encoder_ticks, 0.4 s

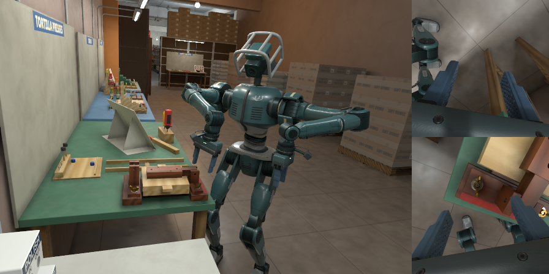R joints 100 -3 -109 61 -79 84 64, 527 26 955, 6 -15 -99, -4 -99 15, 76. L joints 109 69 -117 116 -88 78 133, 396 315 937, 1 -1 -100, 100 -4 1, 56. Torso joints 393. Base. Camera 1379 597 1387, -80 -53 -29, -57 82 8
3185,2008,809,2741,1154,3007,2776,76,3287,2836,720,3372,1044,2939,3560,56,393,0,0,2048

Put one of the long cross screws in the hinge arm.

3185,2008,809,2740,1154,3007,2775,76,3286,2836,720,3371,1044,2939,3559,56,393,26,-60,2150
